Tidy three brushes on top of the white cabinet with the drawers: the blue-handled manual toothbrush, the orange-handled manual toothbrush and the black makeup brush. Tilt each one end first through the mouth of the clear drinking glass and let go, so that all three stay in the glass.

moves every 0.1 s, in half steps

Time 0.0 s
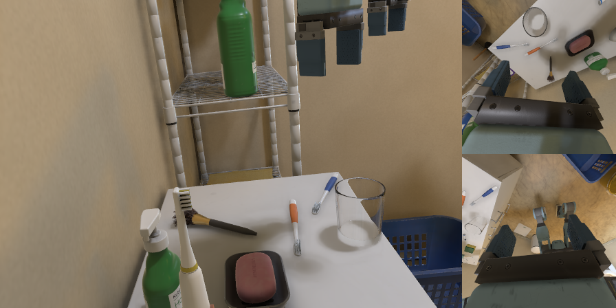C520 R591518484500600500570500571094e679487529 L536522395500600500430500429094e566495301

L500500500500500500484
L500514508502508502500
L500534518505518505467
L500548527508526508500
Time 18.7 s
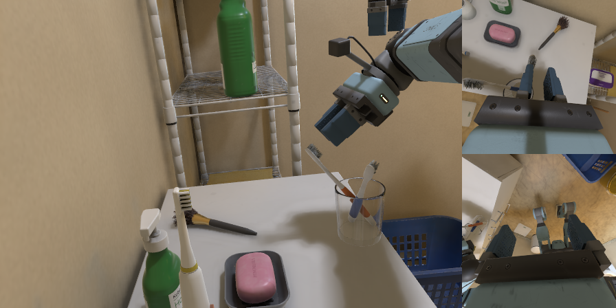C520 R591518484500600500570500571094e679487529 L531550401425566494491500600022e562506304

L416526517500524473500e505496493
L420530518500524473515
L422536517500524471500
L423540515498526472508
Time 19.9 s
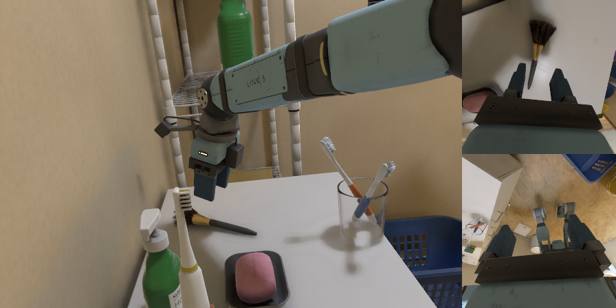C520 R591518484500600500570500571094e679487529 L481576411479597511543499590045e551505331

L474520504496506493500
L492508500
hold
hold
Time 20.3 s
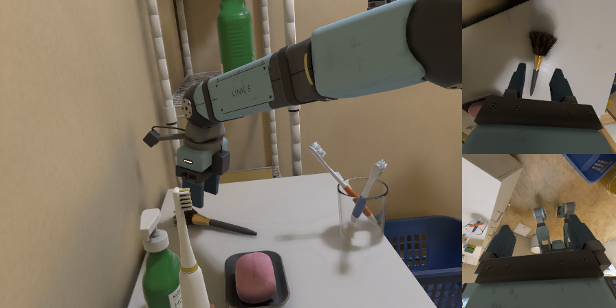C520 R591518484500600500570500571094e679487529 L477578412483598510546499589045e550507335

hold
hold
hold
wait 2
L498520498498502500500
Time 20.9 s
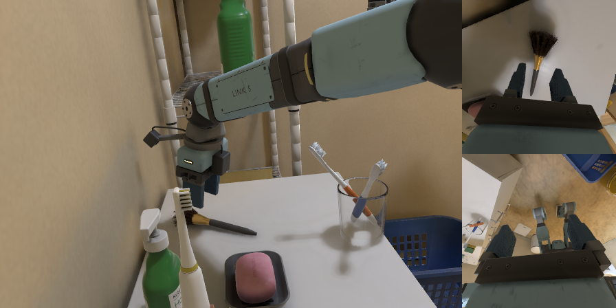C520 R591518484500600500570500571094e679487529 L477578412483598510546499589045e550507335

L498540498498504500497
L498552500
L496552501500502502500
L498542500500502502497e498508511
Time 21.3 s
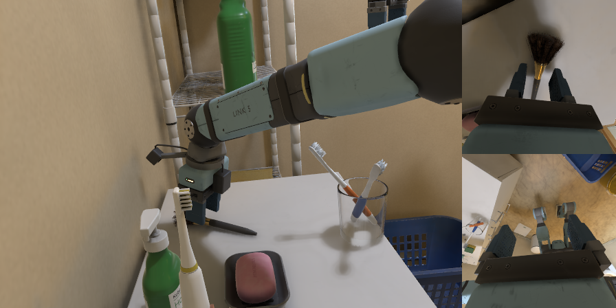C520 R591518484500600500570500571094e679487529 L477588411483598509548500588042e549511338

L500528500e498506509
L500512500e499502504
Le500500500
hold
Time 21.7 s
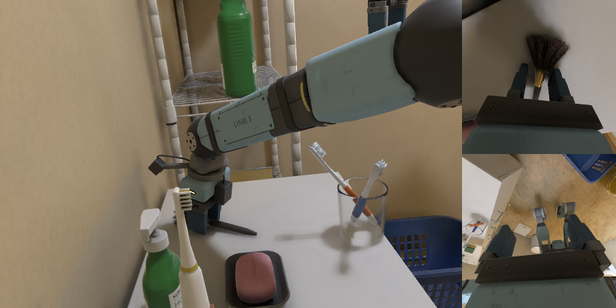C520 R591518484500600500570500571094e679487529 L477592411482598509548500588039e549512339

hold
L500500500500500500461
hold
hold
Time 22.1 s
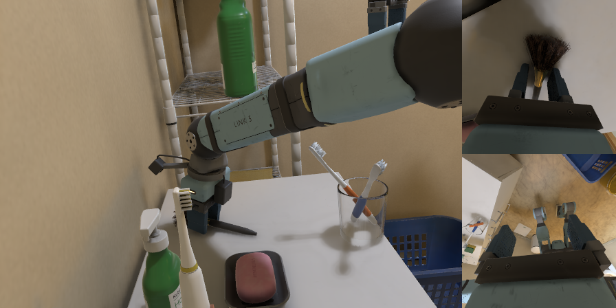C520 R591518484500600500570500571094e679487529 L477592411482598510548500588025e549512339

hold
L500496500
L502476502
L507450503500498502500
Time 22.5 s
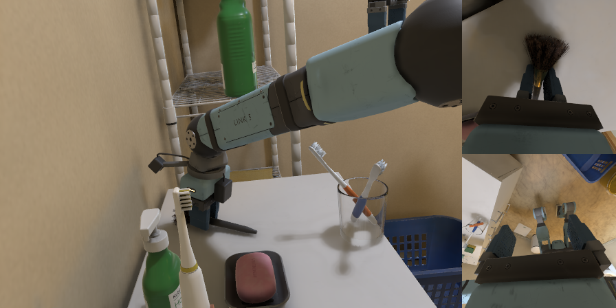C520 R591518484500600500570500571094e679487529 L477590411482598510548500588021e549511338

L511432504504494509500
L518422506510492518500
L526418508512490526500e518470443
L535416511513486530500e520468444
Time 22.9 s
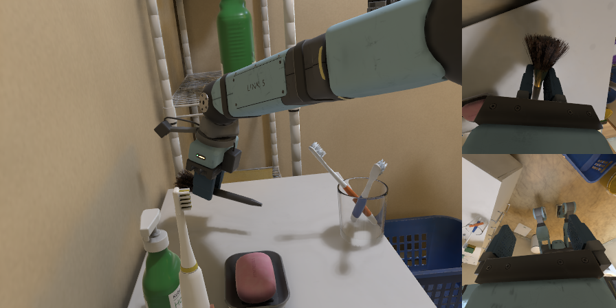C520 R591518484500600500570500571094e679487529 L481574413469594514543501590021e552505328

L542420513513486530500
L546428512513488530500
L550434512513486530500
L553440509511486530500
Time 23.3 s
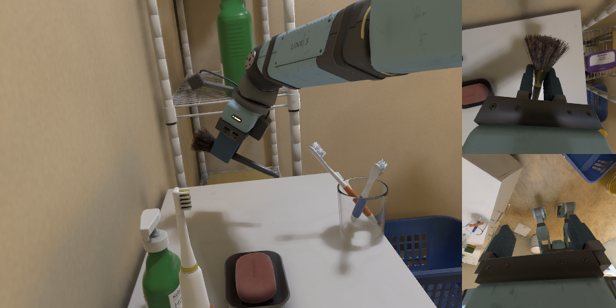C520 R591518484500600500570500571094e679487529 L491557415446582518532500595021e557502317

L558446502509488531500
L562452492509486531500
L566460481509486533500
L566468473507486531500e518508463
